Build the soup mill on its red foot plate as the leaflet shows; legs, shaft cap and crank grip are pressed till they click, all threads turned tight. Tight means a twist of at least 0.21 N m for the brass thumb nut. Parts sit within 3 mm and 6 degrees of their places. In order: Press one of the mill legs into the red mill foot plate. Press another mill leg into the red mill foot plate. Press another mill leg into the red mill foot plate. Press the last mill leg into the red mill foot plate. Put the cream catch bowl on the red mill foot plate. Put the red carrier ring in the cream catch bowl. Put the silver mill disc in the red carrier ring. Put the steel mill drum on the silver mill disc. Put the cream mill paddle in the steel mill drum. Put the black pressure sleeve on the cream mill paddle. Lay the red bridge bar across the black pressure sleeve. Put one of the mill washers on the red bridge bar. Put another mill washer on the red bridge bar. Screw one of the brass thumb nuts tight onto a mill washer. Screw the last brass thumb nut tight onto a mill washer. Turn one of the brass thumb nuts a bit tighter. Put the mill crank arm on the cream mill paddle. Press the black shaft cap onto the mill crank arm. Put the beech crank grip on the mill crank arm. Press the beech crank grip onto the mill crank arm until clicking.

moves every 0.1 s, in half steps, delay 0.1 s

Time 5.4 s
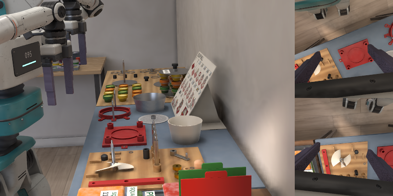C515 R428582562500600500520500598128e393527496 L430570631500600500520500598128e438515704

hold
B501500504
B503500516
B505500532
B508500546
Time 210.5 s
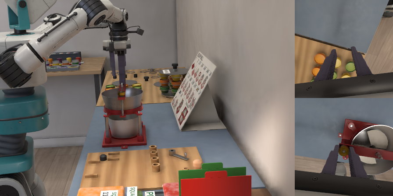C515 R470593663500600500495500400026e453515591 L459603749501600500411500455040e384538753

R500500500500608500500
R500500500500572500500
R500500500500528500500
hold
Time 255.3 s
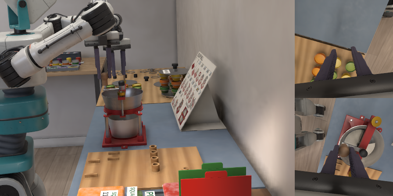C515 R454583638500600500598500521028e462521563 L459603749501600500411500455040e384538753

R500510500
R500512500
R500508500
hold
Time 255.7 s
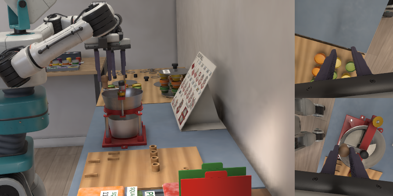C515 R454585638500600500598500521028e463522563 L459603749501600500411500455040e384538753

hold
R500500500500500500514
hold
hold
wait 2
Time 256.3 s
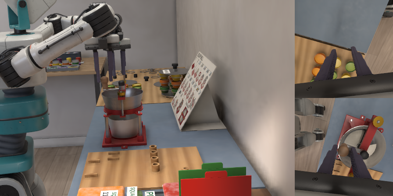C515 R454586638500600500598500521042e463522563 L459603749501600500411500455040e384538753

hold
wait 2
R500480500 L499492479496490507503
R503458495500500500503 L499482457493480514511
R512450472500506500500 L500470433488468523500
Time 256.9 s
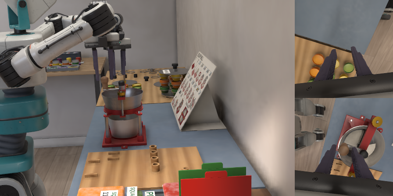C515 R454582638500600500598500521042e462522563 L459601745497600498413496450040e385537752

R521454444500512500508e486482448 L498462410482458531520
R532472413499518502500e486494420 L499454390476450535500
R540492393499522502513e485512399 L501446380471446535505
R543500383500524500500 L506444376466448532500
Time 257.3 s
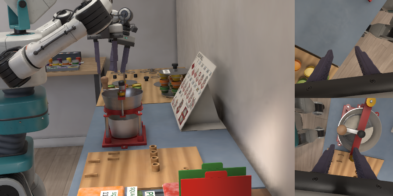C515 R460575624500600500599500510055e460519552 L459592725478595478439469427065e398533746

R542500385498524499503 L507444374463452531500e529500481
R538500396498522499500 L506442376460460527500e517500488
R533500411498520499500 L508442377459466524500
R524502434497516501500 L510444376458468522500
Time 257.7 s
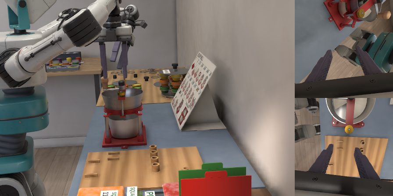C515 R469575599500600501600500492058e455524529 L461579697471578444474438426065e405532741

R517500457497510501500 L510446380458470517500
R508500479 L505462391462476513500
R503500495498500499503 L501480400471482510500e493514510
L496506413481488506500e495510506
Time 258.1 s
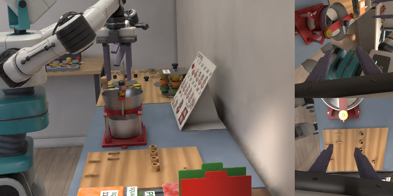C515 R472575591500600500599500486058e451528522 L462569671475555420497417444065e406536742

L492526427490492502500e497512505
L488540434e501514503
L484546438498498499500e507514499
L483548440e511514496
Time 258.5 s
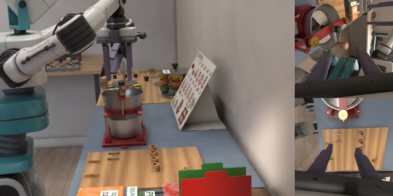C515 R472575591500600500599500486061e451528522 L460575655478549416502414450065e406538742

L486546444e514512494
L489538454e513508493
L492526467
L495514484
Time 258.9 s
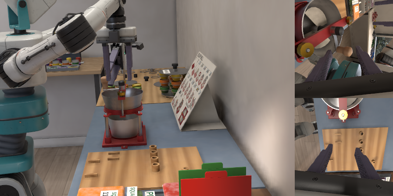C515 R472575591500600500599500486061e451527522 L457584643478549415502414450065e409541741

hold
hold
hold
L499504488
L497508479
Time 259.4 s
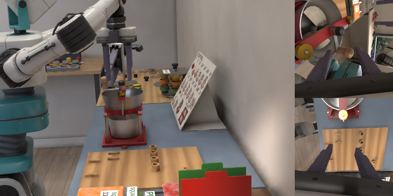C515 R472575591500600500599500486061e451528522 L457585642479549415502414450065e410541740

L495512475
L494514477
L495512479498500499500
L495510482
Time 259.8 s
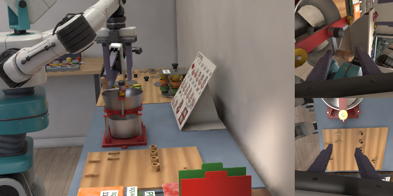C515 R472575591500600500599500486061e451528522 L456588637478549415501414450065e412542739

L497506487
hold
hold
L499500502
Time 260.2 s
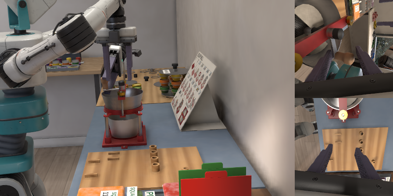C515 R472575591500600500599500486061e451528522 L455589634479548415501413450065e413543739

L499500502500500500460
L500500500500500500460
L500500500500500500460
hold
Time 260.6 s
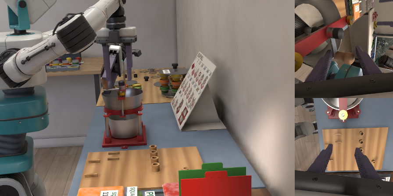C515 R472575591500600500599500486061e451528522 L455589634479548415501413450065e413543739

hold
L500498500500500500460
L500498500500500500460
L500498500500500500460
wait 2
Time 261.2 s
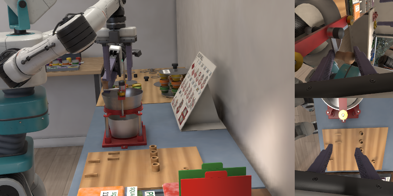C515 R472575591500600500599500486061e451528522 L455589634478548415502413450053e413543739

hold
hold
L500500500
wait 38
L506498501
L510498503
L507500504
L508500502499498497515
